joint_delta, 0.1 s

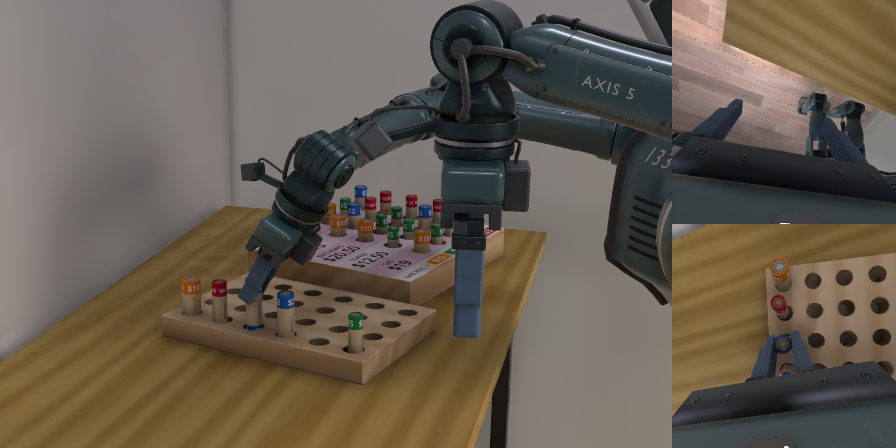R joints 98 14 -101 77 71 -78 -99, 609 -54 82, 47 -12 -88, -25 -97 0, 21. L joints 10 117 11 104 122 -102 18, 328 432 264, 0 0 -100, 0 -100 0, 110. Torso joints 259. Base. Camera 328 1312 583, 12 -95 -28, -99 -13 0

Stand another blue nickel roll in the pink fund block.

R534507520503527469483479 L501499499501499500501500 B500500500
